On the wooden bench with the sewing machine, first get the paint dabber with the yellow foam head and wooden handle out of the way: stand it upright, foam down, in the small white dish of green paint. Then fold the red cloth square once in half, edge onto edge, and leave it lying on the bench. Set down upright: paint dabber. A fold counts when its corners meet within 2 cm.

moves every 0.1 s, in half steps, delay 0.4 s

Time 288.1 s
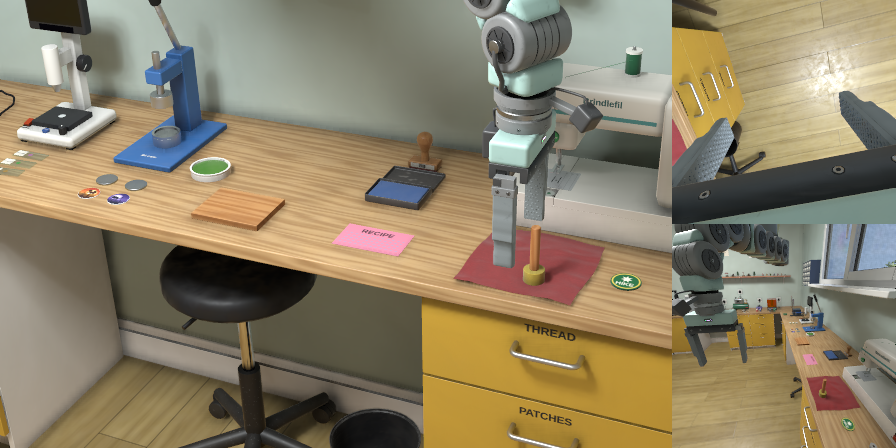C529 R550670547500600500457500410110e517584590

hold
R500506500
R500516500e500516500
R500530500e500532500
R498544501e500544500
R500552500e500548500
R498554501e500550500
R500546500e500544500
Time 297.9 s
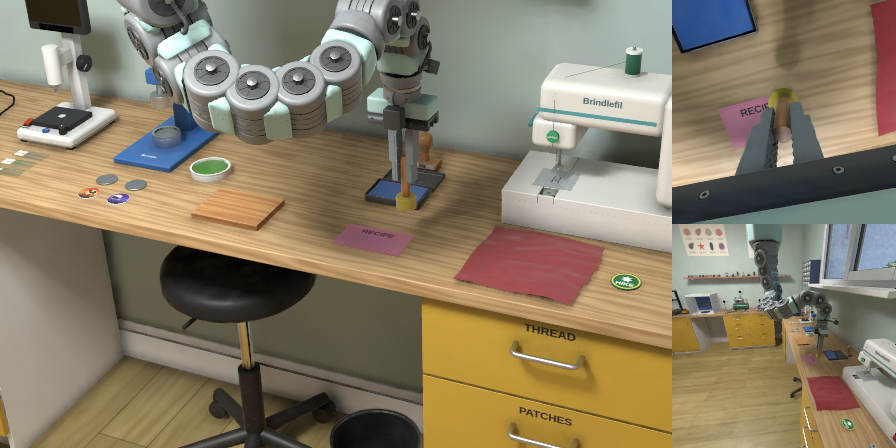C529 R519717686501600500589499454015e495650637

R416498572e488500560
R416498570e487498563
R417498567e485500567
R416500565e480502571
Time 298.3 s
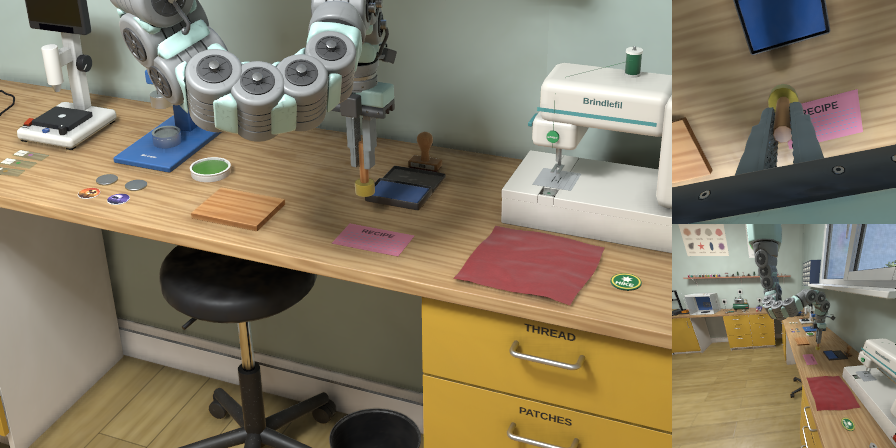C529 R501718701501600499589499454015e492650647

R413500564e476502573
R410500563e472500573
R411498559e468500574
R410498557e464500574
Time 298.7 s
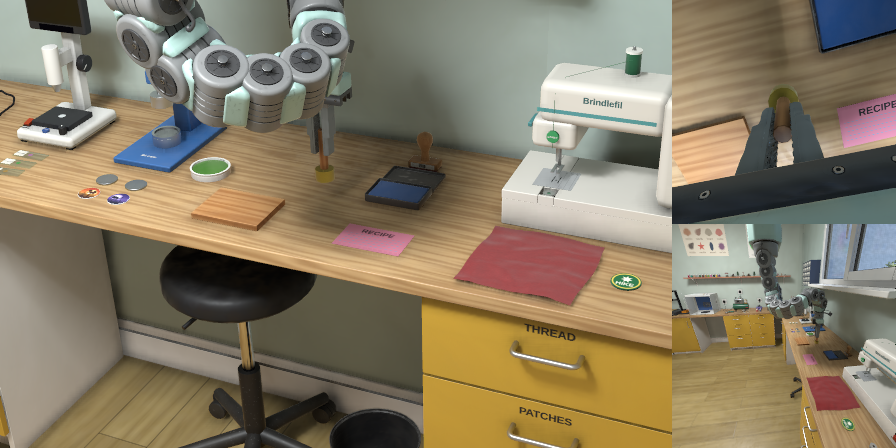C529 R482717716501600500589499454015e489650661

R408500558e459500574
R407500556e453500575
R406500554e448500573
R408502554e442502571
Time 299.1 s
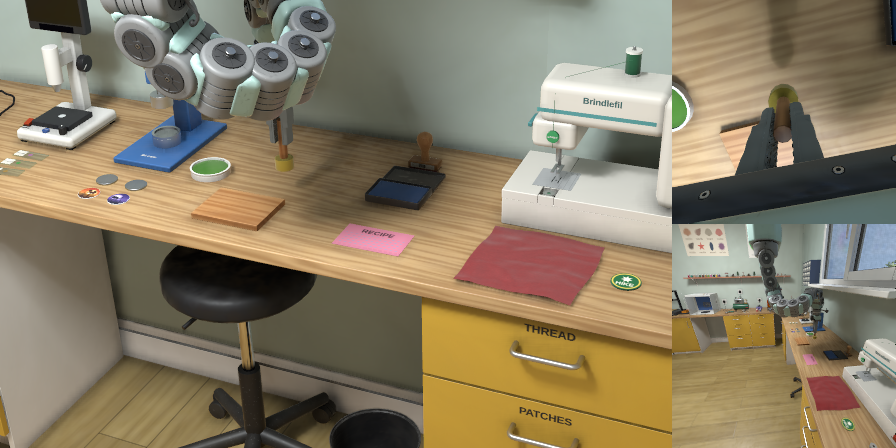C529 R463717729500600500589499454015e483650677

R416508552e439510563
R424514546e440514552
R444514532e454512534
R469510519e473508519
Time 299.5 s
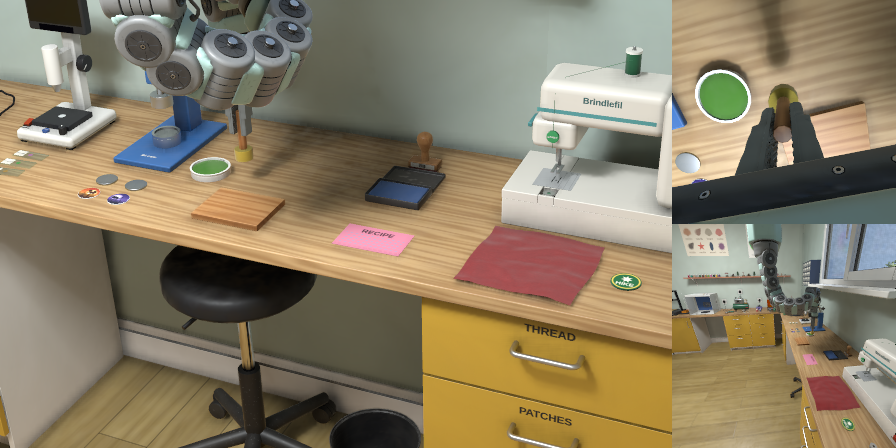C529 R443718741500600500589500454015e472650694

R485504507
R495502503
hold
R502500499
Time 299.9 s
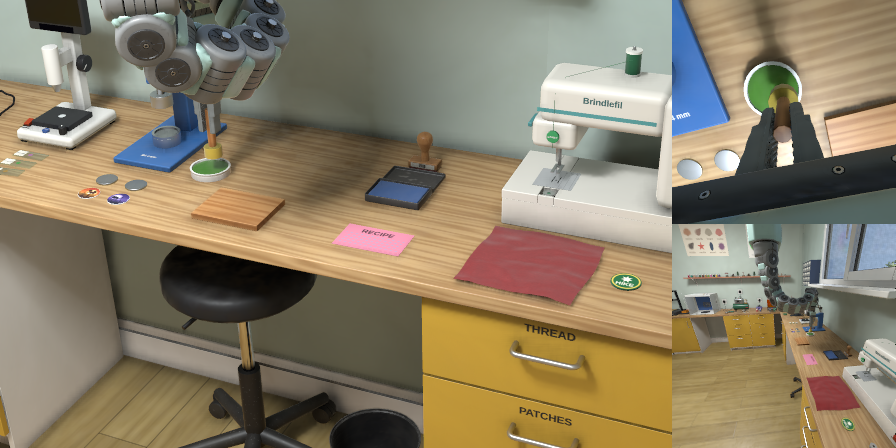C529 R428720750500600500589500454015e460653706

hold
hold
R499510503
R496520506
R494524507
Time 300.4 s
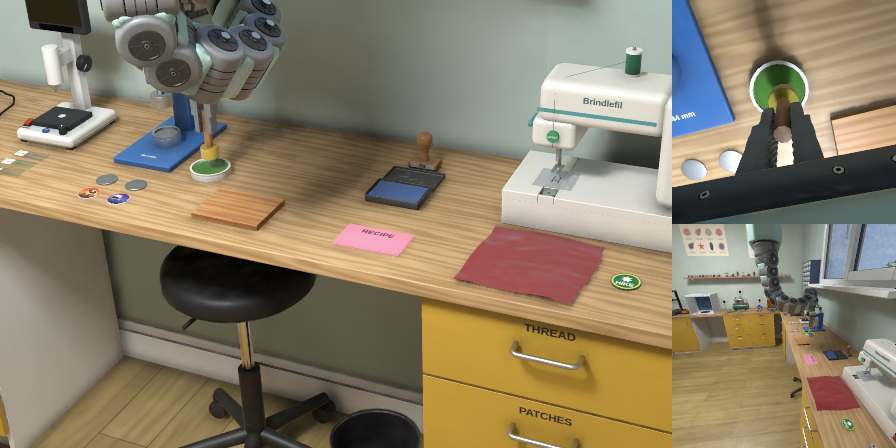C529 R427721750500600500589500454015e458653707

R496524506
R499522503
R499518503
R501510502
